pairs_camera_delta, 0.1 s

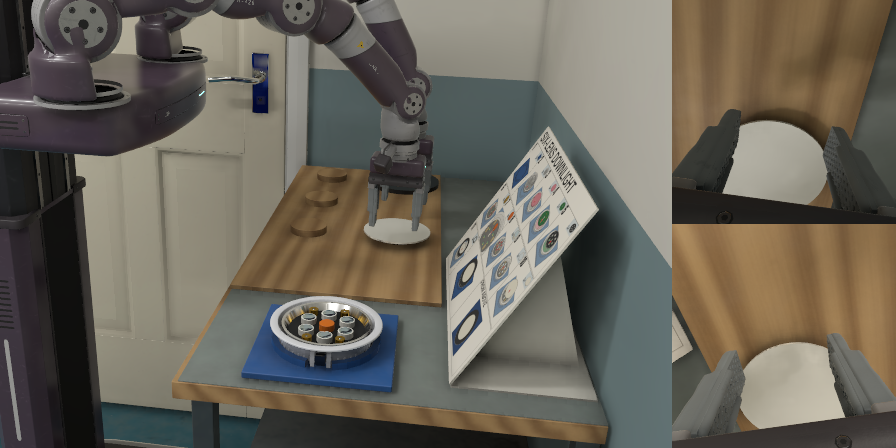R 107 -7 1372, -4 93 36, -98 -11 18, 68. L 138 -58 1502, -4 93 36, 98 11 -17, 68. Base. Camera 553, 4 -93 -36

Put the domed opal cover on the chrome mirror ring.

R: position x=-2 y=+20 z=+7 rotation rx=+0.1 ry=+0.0 rz=-0.1 | L: position x=-1 y=+21 z=+7 rotation rx=+0.0 ry=+0.0 rz=-0.1 | base forward=+0 left=+0 turn_left=+0.0
